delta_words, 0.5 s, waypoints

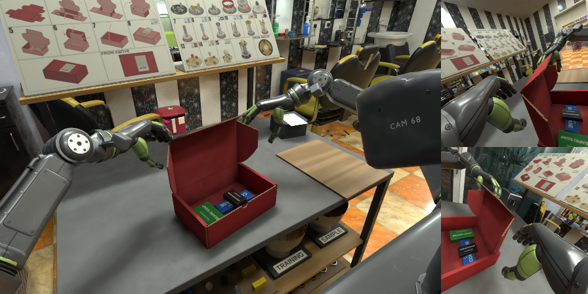R 103 340 684, -37 91 -20, -92 -32 23, 67, tips 15 6 124, 21 88 125, 4 88 125, -13 88 122, -27 89 109. L -152 313 547, 47 79 38, -19 51 -84, 60, tips 15 -9 124, 21 -84 125, 4 -84 125, -13 -85 122, -27 -83 111. Base. Camera 1366, -2 49 87, 100 3 0

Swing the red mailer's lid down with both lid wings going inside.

R left 47 up 24 away 22 tipnear 2 ccw 18 tipleft 11t500500500i500500500m500500500r500500500l500500500 L right 0 open 1t500500500m500500500r500500500l499496499 B500500500
